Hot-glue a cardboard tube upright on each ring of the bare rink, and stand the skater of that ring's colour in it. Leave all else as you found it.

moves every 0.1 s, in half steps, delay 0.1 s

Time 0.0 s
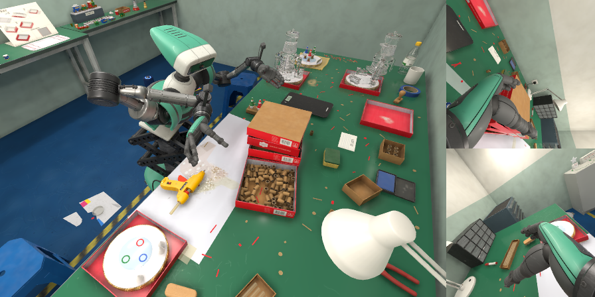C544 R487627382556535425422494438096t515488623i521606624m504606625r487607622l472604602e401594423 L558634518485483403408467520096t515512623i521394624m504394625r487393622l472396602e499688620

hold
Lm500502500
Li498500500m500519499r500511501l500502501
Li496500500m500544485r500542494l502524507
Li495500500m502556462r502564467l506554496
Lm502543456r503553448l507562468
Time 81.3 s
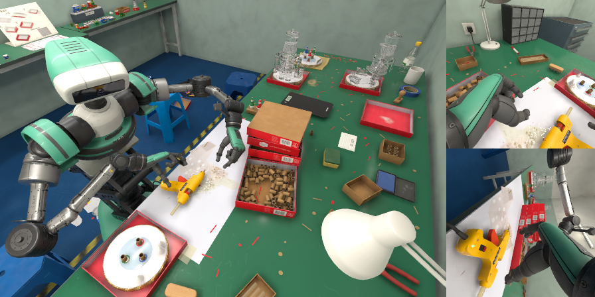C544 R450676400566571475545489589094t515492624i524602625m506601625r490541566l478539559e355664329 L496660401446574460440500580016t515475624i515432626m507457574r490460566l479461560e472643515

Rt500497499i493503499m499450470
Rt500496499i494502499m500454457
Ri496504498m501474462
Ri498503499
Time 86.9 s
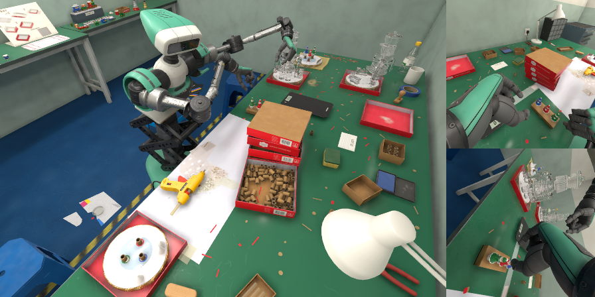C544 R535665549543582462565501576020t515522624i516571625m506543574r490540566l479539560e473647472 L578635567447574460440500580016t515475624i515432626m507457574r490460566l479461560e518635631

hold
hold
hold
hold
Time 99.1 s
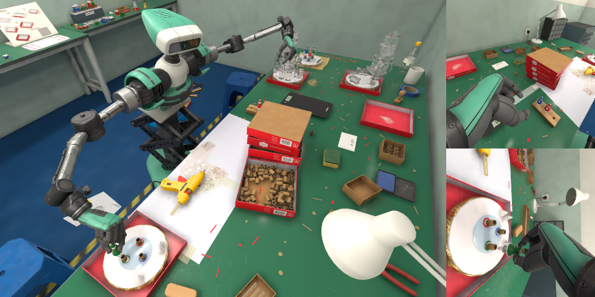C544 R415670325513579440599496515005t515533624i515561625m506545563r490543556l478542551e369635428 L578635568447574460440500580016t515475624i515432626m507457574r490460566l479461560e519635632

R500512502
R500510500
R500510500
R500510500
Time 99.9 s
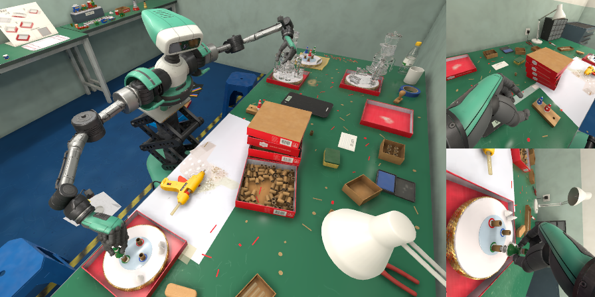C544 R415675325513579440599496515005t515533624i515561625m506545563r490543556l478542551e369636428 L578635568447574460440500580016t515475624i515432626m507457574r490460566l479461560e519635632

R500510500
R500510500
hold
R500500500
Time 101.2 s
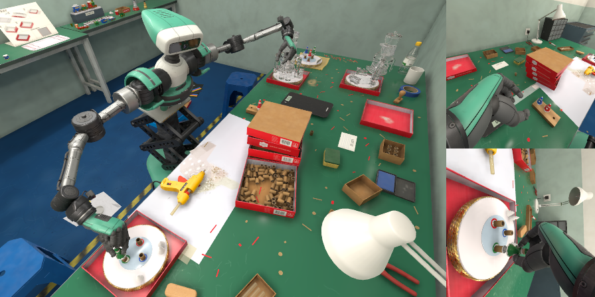C544 R415677325513579440599496515006t514532624i515562626m506545563r490543556l478542551e369636428 L578635568447574460440500580016t515475624i515432626m507457574r490460566l479461560e519635632

R500500500t500498500i500501500
Rt500498500i500502500
Rt500496500i500504500
Rt501492500i500507500m500499505r500498504l500498504
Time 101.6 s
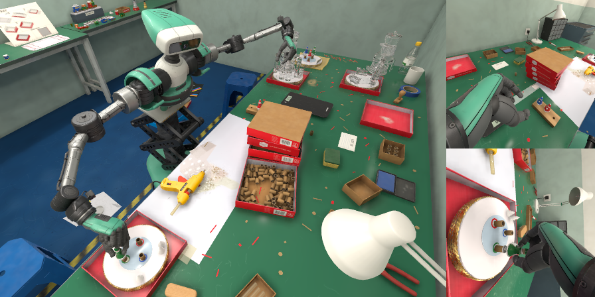C544 R415677325513579440599496515010t514530624i515564626m506545563r490543556l478542551e369636428 L578635568447574460440500580016t515475624i515432626m507457574r490460566l479461560e519635632

Rm500499504l500499503
Rm500498508r500498507l501498506
Rm500500506r500500504l501500503
Rm500500506r500500504l500500503
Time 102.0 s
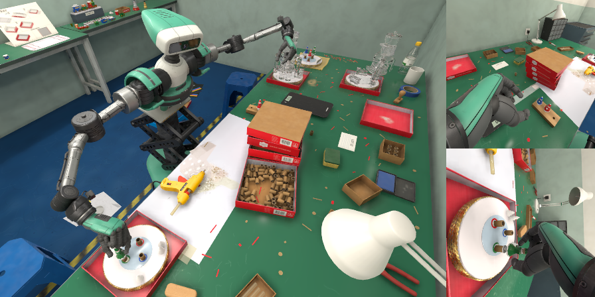C544 R415677325513579440599496515019t515523624i515571626m506543569r490541561l478540556e369636428 L578635568447574460440500580016t515475624i515432626m507457574r490460566l479461560e519635632

Rm500500502l500500502
Rm500500502r500500502
Rr500500502
Rl501500501
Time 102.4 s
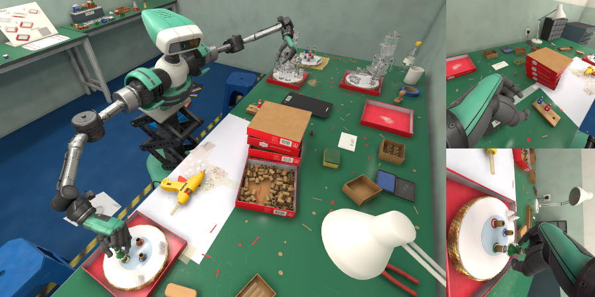C544 R415677325513579440599496515020t515523624i515571626m506543573r490541565l478540558e369636428 L578635568447574460440500580016t515475624i515432626m507457574r490460566l479461560e519635632

Rr500499501
Rr500499501
Rl500499501
hold
R500482500
R500456500
R510436515500498500500
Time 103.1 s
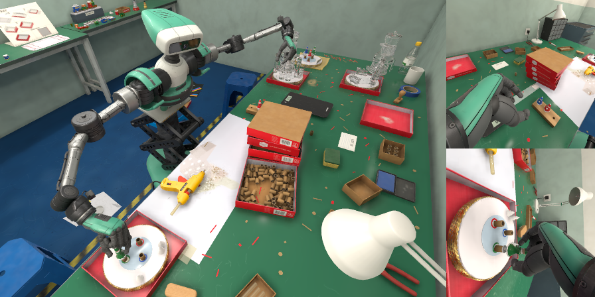C544 R415675325513579440599496516020t515522624i515571626m506543574r490540566l478539560e369635428 L578635568447574460440500580016t515475624i515432626m507457574r490460566l479461560e519635632

R524432535500494502500
R543450559500492502500
R558476580500490500500
R567496593500488500500
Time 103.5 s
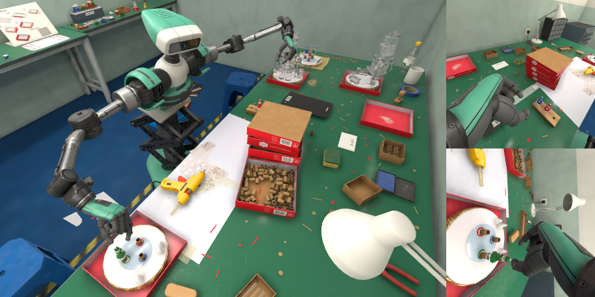C544 R422663333515579441598496519020t515522624i515571626m506543574r490540566l478539560e362634432 L578635568447574460440500580016t515475624i515432626m507457574r490460566l479461560e519635632

R572502596500488500500
R572502596502488500500
R572502596502488500500
R569502595502486502500e487502512
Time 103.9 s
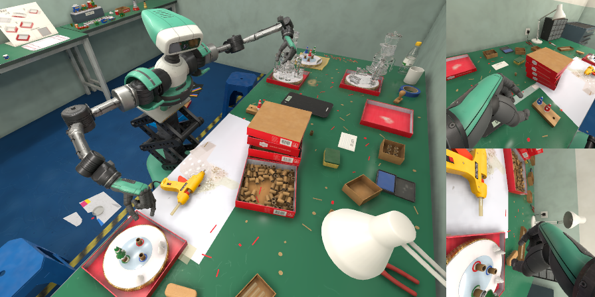C544 R437663353519579442596497527020t515522624i515571626m506543574r490540566l478539560e355632438 L578635568446574460440500580016t515475624i515432626m507457574r490460566l479461560e519635632

R571502594500486502500
R571500594500488500500
R572500596502488500500
R570502597502486500500
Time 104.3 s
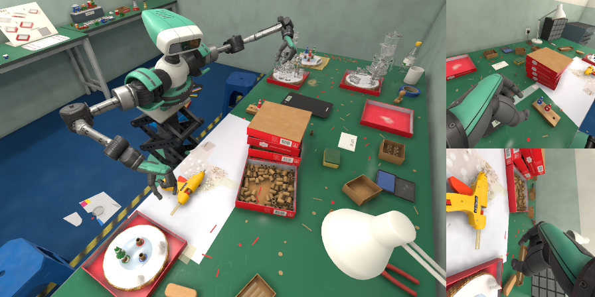C544 R452664372523580444593498535020t515522624i515571626m506543574r490540566l478539560e354632439 L579635568447574460440500580016t515475624i515432626m507457574r490460566l479461560e519635631

R569502595502486500500
R569502595502488500500
R571500594500488500500
R572500596500488500500
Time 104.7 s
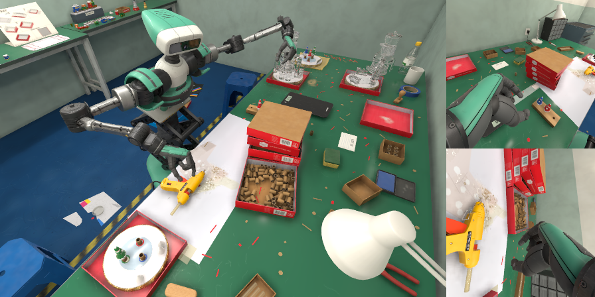C544 R467664392528580447590498543020t515522624i515571626m506543574r490540566l478539560e357632436 L578635568447574460440500580016t515475624i515432626m507457574r490460566l479461560e519635632

R570500597500488500500
R568502597502486502500
R566502597502486502500
R564500597500488500500
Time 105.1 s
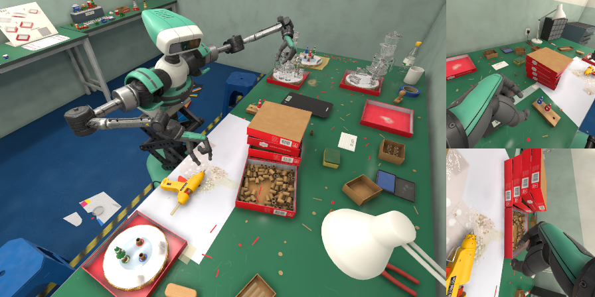C544 R482664412532581450586499552020t515522624i515571626m506543574r490540566l478539560e366633429 L578635568447574460440500580016t515475624i515432626m507457574r490460566l479461560e519635632

R560500600500488500500
R558500604500488500500e569514466
R554500604500488500500e577510471
R552500605500488500500e584506474
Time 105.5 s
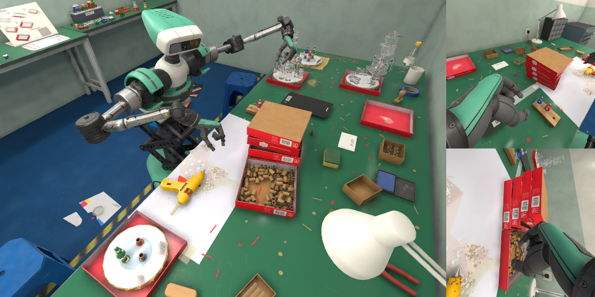C544 R495664433535581452581499558020t515522624i515571626m506543574r490540566l478539560e380636423 L578635568447574460440500580016t515475624i515432626m507457574r490460566l479461560e519635632

R549502607502488500500
R542500604502488500500
R535498595500488500500
R535500593500488500500
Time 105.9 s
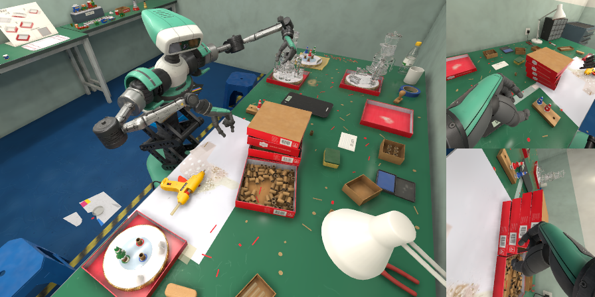C544 R505665455539581456576499565020t515522624i515571626m506543574r490540566l478539560e398638419 L579636568446574460440500580016t515475624i515432626m507457574r490460566l479461560e519635632

R538500598502490500500
R542500602502490502500e608504510
R548500603500488500500e613500519
R554500604500486500500e614500529
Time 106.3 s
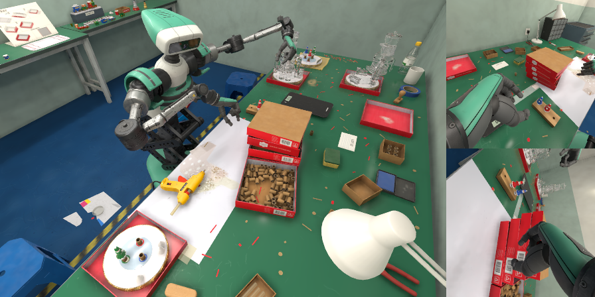C544 R513665475541581459571500571020t515522624i515571626m506543574r490540566l478539560e420639421 L578635568447574460440500580016t515475624i515432626m507457574r490460566l479461560e519635632

R558500604500486500500e611500538
R562500600500488500500
R566500597502488500500
R569500595502488500500
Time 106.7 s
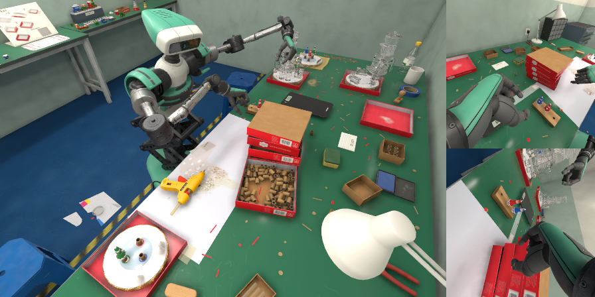C544 R526665496544581462564500577020t515522624i515571626m506543574r490540566l478539560e443639430 L578635568447574460440500580016t515475624i515432626m507457574r490460566l479461560e519635632

R573500592502488500500
R575500590500488500500e579492571
R577500588500488500500e571490576
R576504586502488498500e564496579
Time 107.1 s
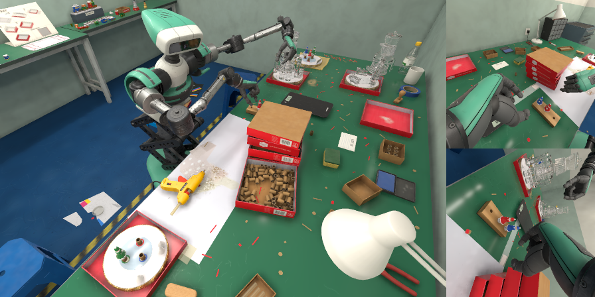C544 R542665515546582466558501582020t515522624i515571626m506543574r490540566l478539560e461638446 L579635568447574460440500580016t515475624i515432626m507457574r490460566l479461560e519635632

R572510582502488498500e553502578
R553526560502490498500
R530542533
R513538511
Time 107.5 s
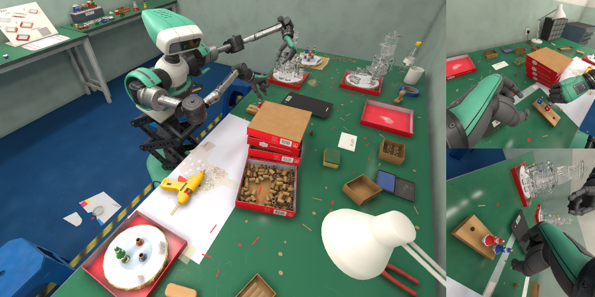C544 R555669530549582470552501586020t515522624i515571626m506543574r490540566l478539560e469640458 L579635568447574460440500580016t515475624i515432626m507457574r490460566l479461560e519635632

R504518500500498500500
hold
hold
hold
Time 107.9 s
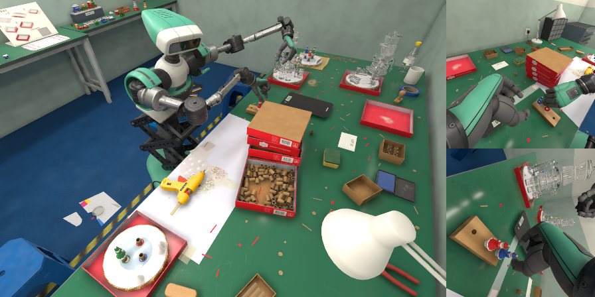C544 R556673531549582471551501586020t515522624i515571626m506543574r490540566l478539560e469641459 L578635568447574460440500580016t515475624i515432626m507457574r490460566l479461560e519635632

hold
hold
R500500498
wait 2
R507514495
R515528490502502498500
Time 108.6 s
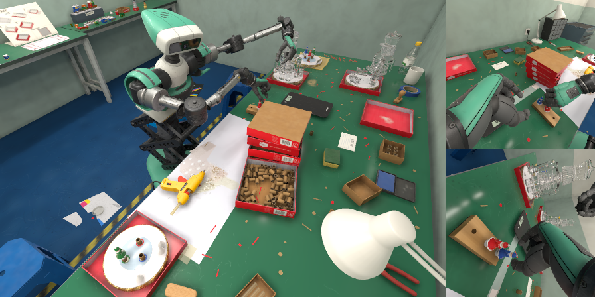C544 R556674530549582471551501586020t515522624i515571626m506543574r490540566l478539560e469642458 L578635568447574460440500580016t515475624i515432626m507457574r490460566l479461560e519635632

R519534488
R519532490
R519530490
R517524490
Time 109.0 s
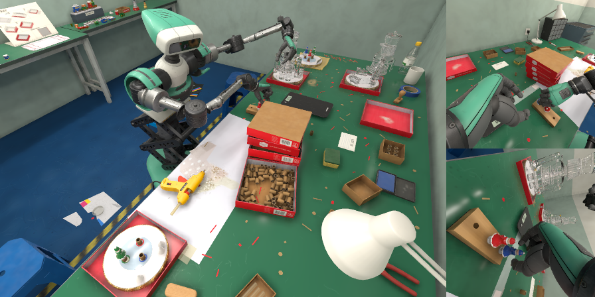C544 R560681528549582471552500586020t515522624i515571626m506543574r490540566l478539560e469645459 L579635568447574460440500580016t515475624i515432626m507457574r490460566l479461560e519635632

R509514493
hold
hold
R500498500
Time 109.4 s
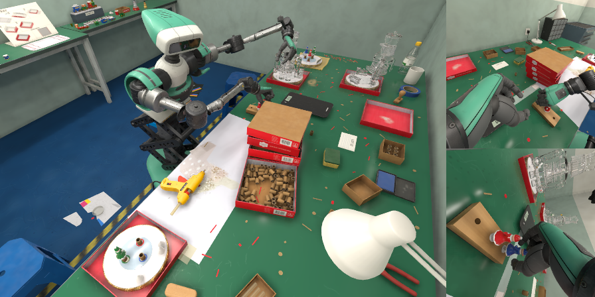C544 R561683527549582471551500586020t515522624i515571626m506543574r490540566l478539560e469646459 L578635568447574460440500580016t515475624i515432626m507457574r490460566l479461560e519635632

Rt500502500i500496499
Rt500504500i500494500
Rt500504500
Rt500504500i500496500
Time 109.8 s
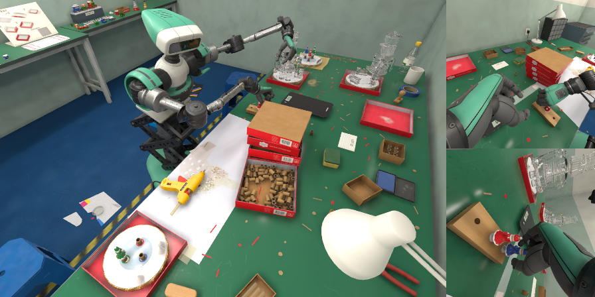C544 R562683527549582471552500586014t515526624i515567626m506543574r490540566l478539560e469646459 L579635568447574460440500580016t515475624i515432626m507457574r490460566l479461560e519635632

Rt500504500i500494500
Rt500504500i500494500
Rt500504500i500495500
Rt500504500i500496500
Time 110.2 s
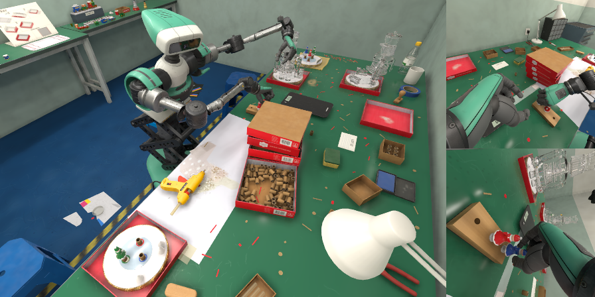C544 R561683527549582471551500586008t515529624i515562626m506543574r490540566l478539560e469646459 L579635568447574460440500580016t515475624i515432626m507457574r490460566l479461560e519635632

Rt500503499i501494498l501500499
Rt501508498i502490497m500500498r500500497l501501498
Rt501512496i502487495m500500497l501501497
Rm500500497r500500497
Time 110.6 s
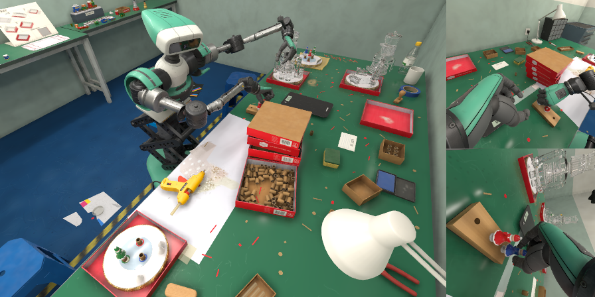C544 R562683527549582471552500586006t515530624i516559625m506543572r490540564l479539558e469646459 L579635568447574460440500580016t515475624i515432626m507457574r490460566l479461560e519635632

Rt502514496i502488496m500500497r500500497l501500497
Rm500500497r500500497
Ri502488496m500500497l500500498
Ri502487496m500500497r500500497l500500498
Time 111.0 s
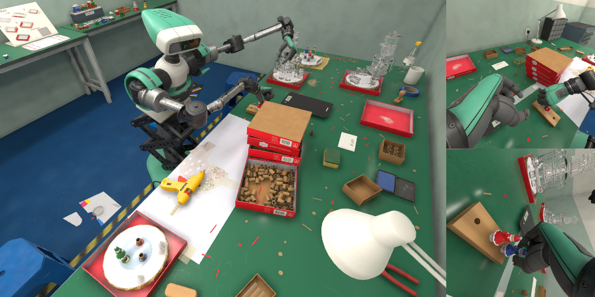C544 R562683527549582471551499586005t515531624i516558625m507543568r490540561l479540555e469646459 L579635568447574460440500580016t515475624i515432626m507457574r490460566l479461560e519635632

Rm500500497l500500498
Rt502514496m500500497r500501497l500501498
Ri502487495m500500497l500501498
hold
Rm500501498r500501499l500501499
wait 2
R500474500m500501499r500501499l500501499
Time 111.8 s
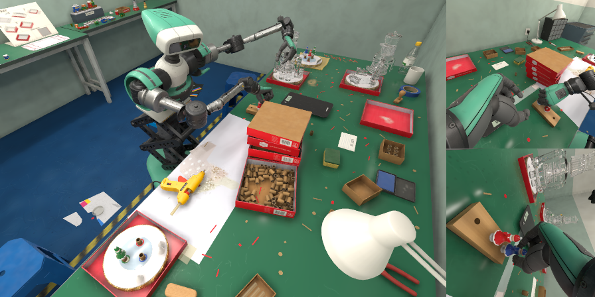C544 R562683527549582471552500586006t515531624i516558625m507545563r490541557l478541552e469646459 L579635568447574460440500580016t515475624i515432626m507457574r490460566l479461560e519635632

R496448498
R481428492500502500500e496460484
R459428481500506500500
R432448466500512500500
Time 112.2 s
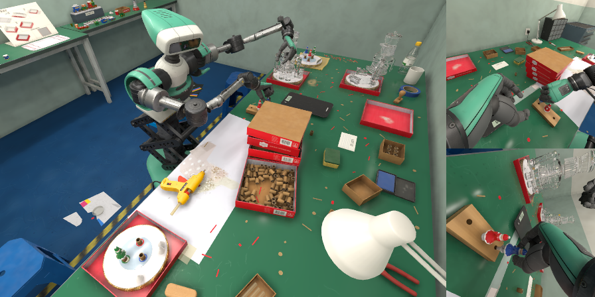C544 R559672526549582470552499585006t515531624i516558625m507545563r490542556l478542551e468640456 L579635568446574460440500580016t515475624i515432626m507457574r490460566l479461560e519635632

R408476454498516500500
R401492445498516500500
R402496437500518502500
R411498426500520502500e436496433
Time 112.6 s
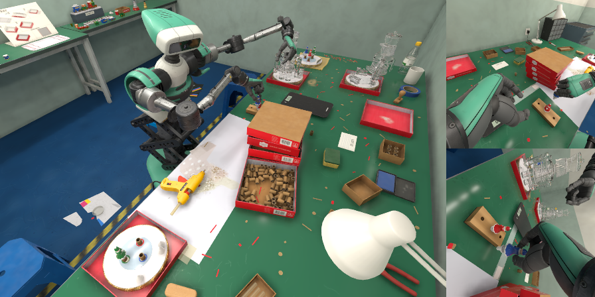C544 R541667516547581465561499579006t515531624i516558625m507545563r490542556l478542551e457640442 L578635568446574460440500580016t515475624i515432626m507457574r490460566l479461560e519635632

R420498417498520502500e428494434
R431498407498520502500e422496438
R438498400500520502500e415500441
R446498396500520502500e409500446
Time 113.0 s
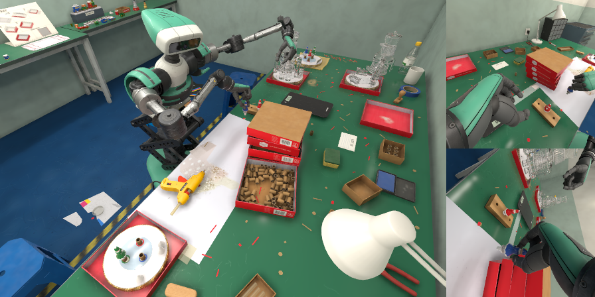C544 R525666499541582459571499570006t515531624i516558625m507545563r490542556l478542551e441639429 L578635568447574460440500580016t515475624i515432626m507457574r490460566l479461560e519635632

R451498393498520502500e406500454
R457498392498520502500e405498463
R461498392500520502500e404496469
R461498392500520502500e405496477
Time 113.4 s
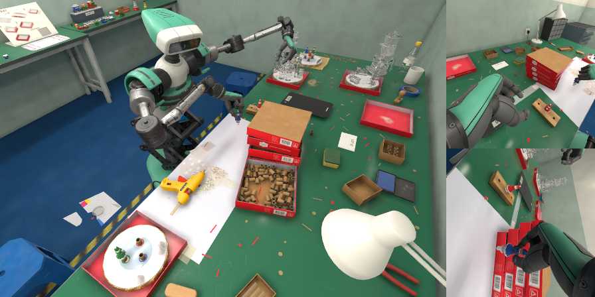C544 R515666477535582454580499560006t515531624i516558625m507545563r490542556l478542551e421639421 L578635568447574460440500580016t515475624i515432626m507457574r490460566l479461560e519635632

R463496390498520500500e406496485
R461496392498520500500e404494491
R459498392500520500500
R459496392500520500500
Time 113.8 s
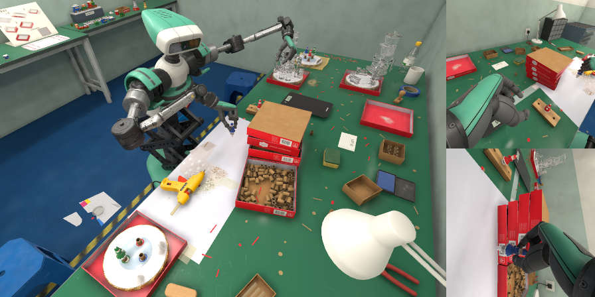C544 R506665454528582450588500548006t515531624i516558625m507545563r490542556l478542551e401638419 L578635568447574460440500580016t515475624i515432626m507457574r490460566l479461560e519635632

R457496392500520500500
R454496395498520502500
R452496397498520500500
R450496397500520500500
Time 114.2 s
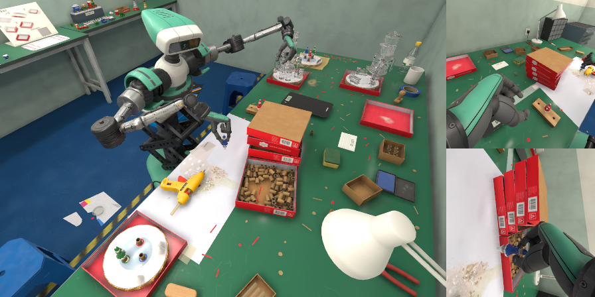C544 R497665432520582446594500535006t515531624i516558625m507545563r490542556l478542551e384636421 L579635568446574460440500580016t515475624i515432626m507457574r490460566l479461560e519635632

R448496397500520500500
R446494398500520500500
R442496400498520502500
R440496402498520502500
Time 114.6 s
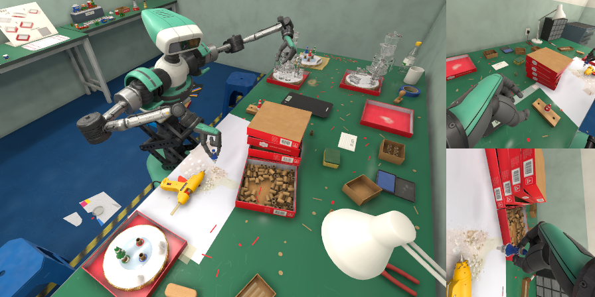C544 R485664410513582444598499521006t515531624i516558625m507545563r490542556l478542551e372634426 L578635568447574460440500580016t515475624i515432626m507457574r490460566l479461560e519635632

R440496402500518500500
R440496402500518500500
R438496402500520500500e474500515
R438494402498520500500
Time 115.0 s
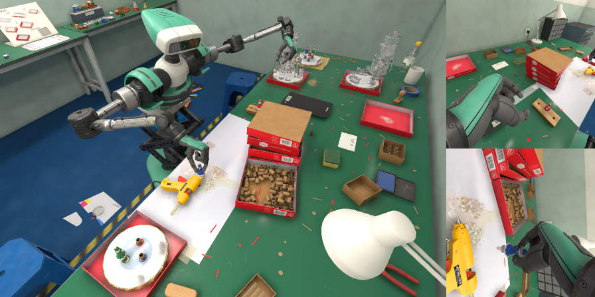C544 R472663390505582443600500508006t515531624i516558625m507545563r490542556l478542551e364633431 L578635568447574460440500580016t515475624i515432626m507457574r490460566l479461560e519635632

R440494402498520500500
R438498402500520500500
R438496402500520500500
R438496402498520500500
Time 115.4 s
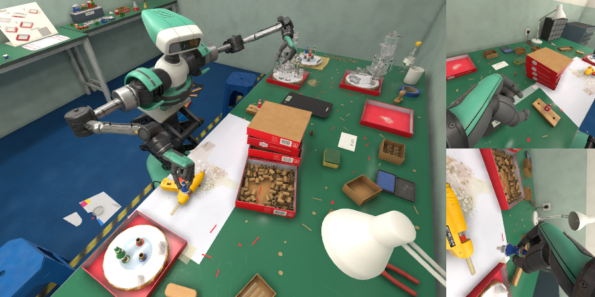C544 R459663370497582443600500494006t515531624i516558625m507545563r490542556l478542551e361633432 L578635568447574460440500580016t515475624i515432626m507457574r490460566l479461560e519635632

R440494402498520500500
R440496402500520500500
R440496402500520500500
R438496402498520500500
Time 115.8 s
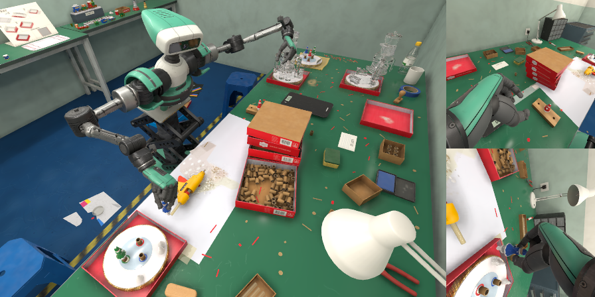C544 R446662350489582444598500480006t515531624i516558625m507545563r490542556l478542551e363633431 L578635568447574460440500580016t515475624i515432626m507457574r490460566l479461560e519635632

R440496402498518500500t502515496i502488496r499501499
R443506410498518500500
R453518421498516500500
R470530449498510500500
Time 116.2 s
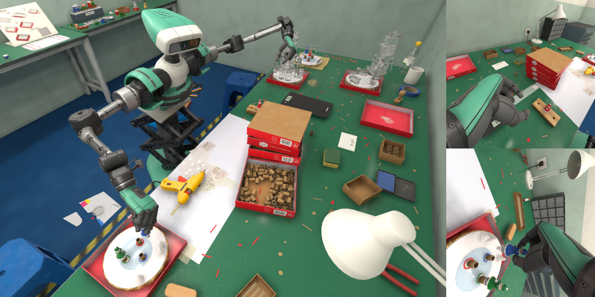C544 R433663331481582446594500467006t516531624i516559625m507545563r490543556l478542551e369634427 L578635568447574460440500580016t515475624i515432626m507457574r490460566l479461560e519635632

R487536477
R497526494498502500500
hold
R500500500
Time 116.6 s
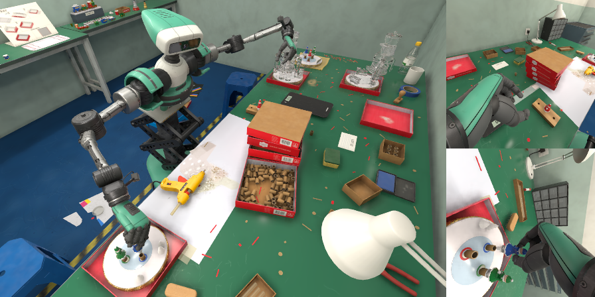C544 R430669325479582446593500464006t516532624i516559626m507545563r489543556l478542551e370635427 L578635568447574460440500580016t515475624i515432626m507457574r490460566l479461560e519635632

hold
hold
R500504500498500500500
R500508498496500498500
R498512496494500499500
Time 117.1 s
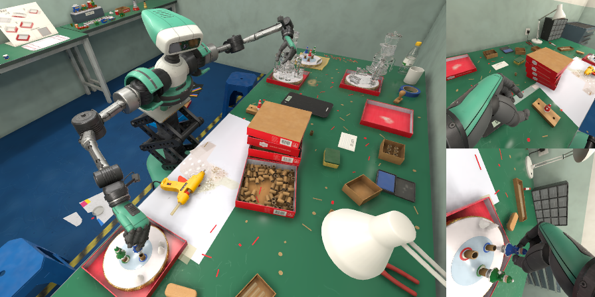C544 R430669325479581445593499464006t516532624i516559626m507545563r489543556l478542551e370635427 L578635568447574460440500580016t515475624i515432626m507457574r490460566l479461560e519635632

R498510496494500499500
R498510496494500499500
R500510498494500499500
R500512500
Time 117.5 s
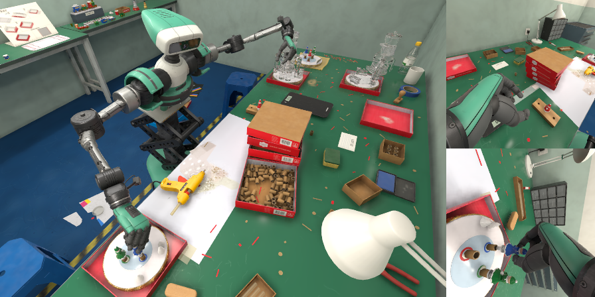C544 R430671324480579442593497464006t515532624i516559626m507545563r489543556l478542551e368634428 L578635568447574460440500580016t515475624i515432626m507457574r490460566l479461560e519635632

R500500500500500500500
hold
hold
hold
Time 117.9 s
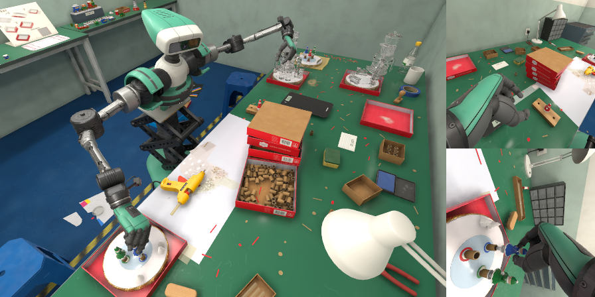C544 R430671324480578441593496464005t515532624i516559626m507545563r489543556l478542551e368634428 L578636568446574460440500580016t515475624i515432626m507457574r490460566l479461560e519635632

hold
hold
hold
R500500502
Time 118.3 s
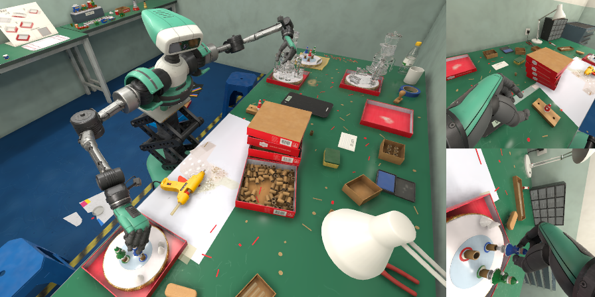C544 R430671324480578441593496464005t515532624i516559626m507545563r489543556l478542551e368634428 L578635568447574460440500580016t515475624i515432626m507457574r490460566l479461560e519635632

R500498504t503514496
R498502504502498498500
R498506502
R498510500500500500500
